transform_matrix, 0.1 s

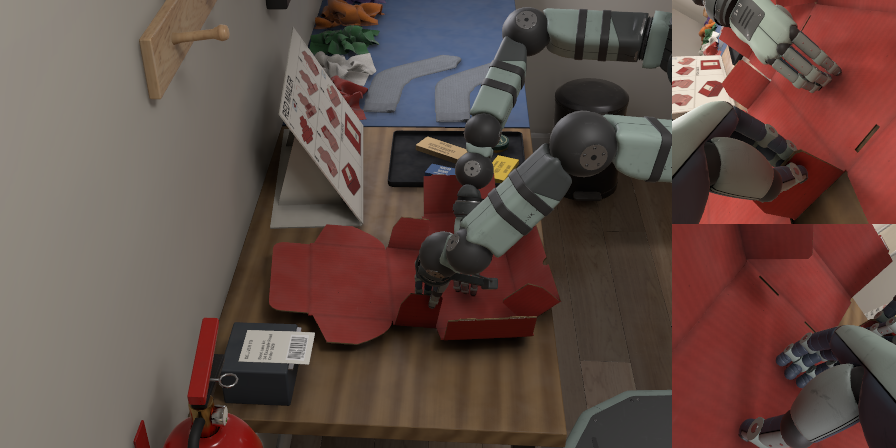R 477 11 15, 1 0 -100, 18 98 0, 52, tips 13 7 105, 18 74 105, 4 70 105, -10 71 102. L 557 134 66, 11 -3 -99, 0 100 -3, 0, tips 12 -34 104, 17 -44 105, 4 -44 105, -11 -44 103. Base. Camera 633 1405 1105, 5 -82 -57, -100 -3 -5
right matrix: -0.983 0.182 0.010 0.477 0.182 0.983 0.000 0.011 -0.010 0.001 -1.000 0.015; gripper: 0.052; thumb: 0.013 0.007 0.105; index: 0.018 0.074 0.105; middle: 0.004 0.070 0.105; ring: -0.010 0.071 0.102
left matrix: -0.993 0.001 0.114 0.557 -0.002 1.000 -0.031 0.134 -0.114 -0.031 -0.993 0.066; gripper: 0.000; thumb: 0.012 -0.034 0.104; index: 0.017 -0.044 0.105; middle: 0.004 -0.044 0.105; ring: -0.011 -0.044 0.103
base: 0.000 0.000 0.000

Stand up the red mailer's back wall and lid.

right matrix: -0.983 0.183 0.007 0.476 0.183 0.983 -0.007 0.008 -0.008 -0.005 -1.000 0.004; gripper: 0.024; thumb: 0.014 0.031 0.101; index: 0.017 0.061 0.104; middle: 0.004 0.064 0.104
left matrix: -0.968 -0.012 0.249 0.543 -0.020 0.999 -0.031 0.135 -0.249 -0.035 -0.968 0.063; thumb: 0.017 -0.063 0.088; index: 0.016 -0.027 0.097; middle: 0.004 -0.036 0.101; ring: -0.010 -0.037 0.100
